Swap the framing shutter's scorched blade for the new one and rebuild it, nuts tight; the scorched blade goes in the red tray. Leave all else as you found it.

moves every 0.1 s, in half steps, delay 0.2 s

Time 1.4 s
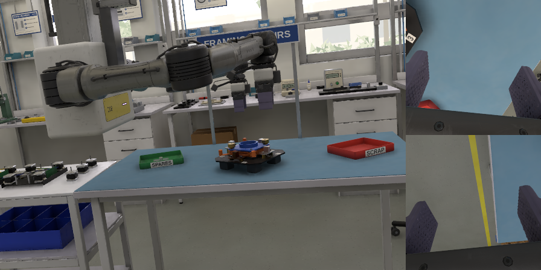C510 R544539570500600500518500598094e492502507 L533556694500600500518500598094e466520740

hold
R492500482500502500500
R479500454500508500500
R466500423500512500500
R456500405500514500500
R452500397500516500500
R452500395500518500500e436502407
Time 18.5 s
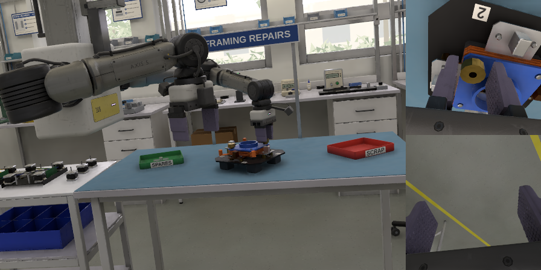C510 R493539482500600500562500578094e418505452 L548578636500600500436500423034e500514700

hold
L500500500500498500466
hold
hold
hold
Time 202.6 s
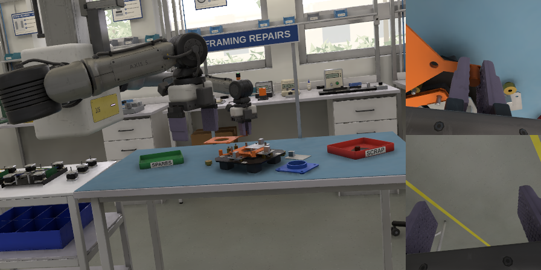C510 R493539483500600500562500578094e418505452 L534577675500600500591500541012e475519730

L491482466500406500500
L493488464500406502500
L495502466500412502500
L495520472500426500500e512510486
L494528484498454500500e506508492
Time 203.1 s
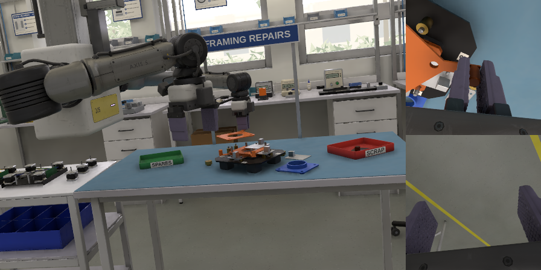C510 R493539483500600500562500578094e418505452 L532571666500600501531499595012e478519727

L498526494498480500500
L500518500
L500508500500498500500
hold
hold
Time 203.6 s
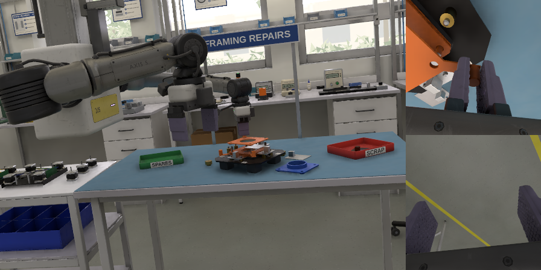C510 R493539483500600500562500578094e418505452 L531576662500600500495500600012e480521725

L502500500500500498500
L502504498
L500514498
L500520498
L500522500
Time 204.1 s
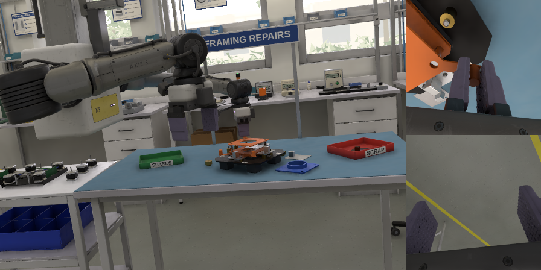C510 R493539483500600500562500578094e418505452 L532577662501600500494500600012e480522725

L500520500
L500518500
L500514500
L500508500
L500504500
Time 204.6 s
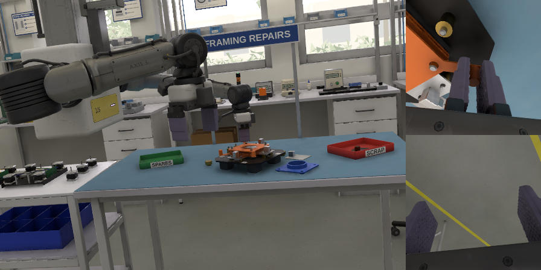C510 R493539483500600500562500578094e418505452 L532583661501600500494500600012e480524724

hold
hold
L500502500500498500515
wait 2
L500500500
hold
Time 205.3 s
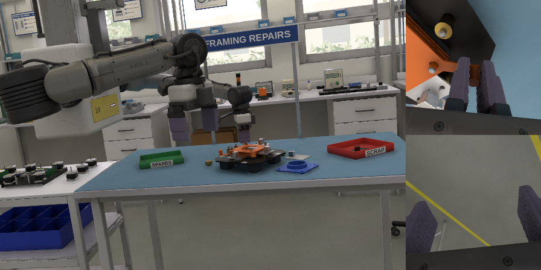C510 R493539483500600500562500578094e418505452 L532583662501600500494500600017e480524724

hold
L500486500500502500506
L502462500
L522452496500512500500
L556458489500532500500
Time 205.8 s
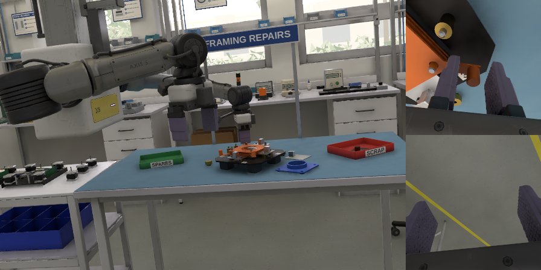C510 R493539483500600500562500578094e418505452 L531583661501600500494500600033e480524724

L582478484500548500500
L592498482500554500500e551498441
L594516482500556500500e551500435
L594526482500556500500
L590534482500552498500
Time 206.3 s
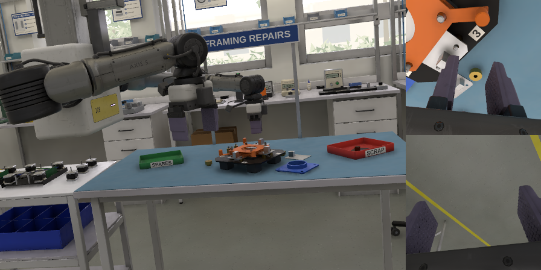C510 R493539483500600500562500578094e418505452 L546575659500600500524500597033e488522716

L584544484500548498500
L564550489502538498500
L538548493502524498500
L516534498500510498500
hold
